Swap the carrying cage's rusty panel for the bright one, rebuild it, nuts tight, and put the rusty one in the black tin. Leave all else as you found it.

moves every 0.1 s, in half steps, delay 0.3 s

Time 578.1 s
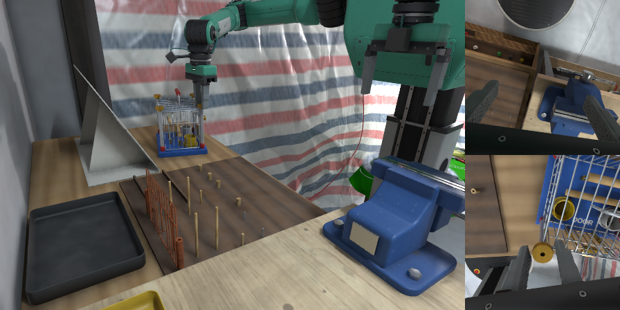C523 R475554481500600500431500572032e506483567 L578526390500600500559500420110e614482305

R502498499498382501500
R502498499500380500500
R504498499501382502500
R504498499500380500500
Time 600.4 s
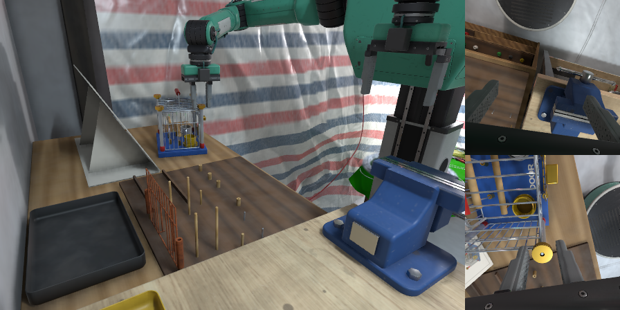C523 R475553481500600500593500537034e506483568 L578526390500600500559500420110e614482305

R500490415500434500500
R499498401500422500500
R499502394501416502500e441530404
R499502394501416502500
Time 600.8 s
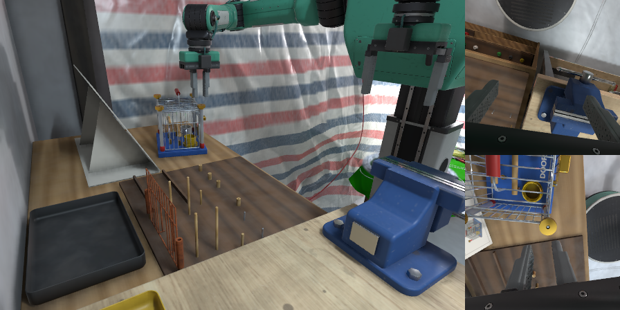C523 R475544473500600500583500556024e501485562 L578526390500600500559500420110e614482305

R499500394500416500500
R501502396500416500500
R501502396498416501500
R498502392498416501500
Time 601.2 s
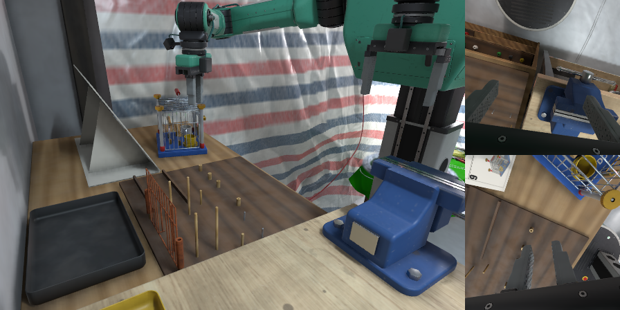C523 R474545450500600500534500594024e489492542 L578526390500600500559500420110e614482305

R498502392498416501500
R499502394499416503500
R501502394499416503500
R499502394498416501500e495492396
